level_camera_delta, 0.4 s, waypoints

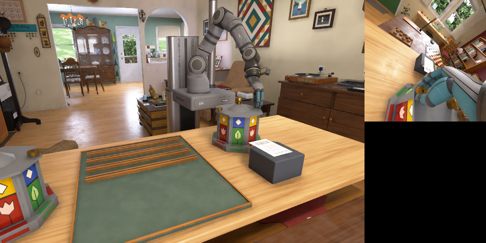R 305 220 863, 0 100 0, -5 0 -100, 16, tips 13 24 105, 21 53 105, 6 54 106. Base. Camera 381, -1 32 95, 100 2 0

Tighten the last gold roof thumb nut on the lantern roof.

R501499501501510499485t505519494i498491497m499488495 B500500500
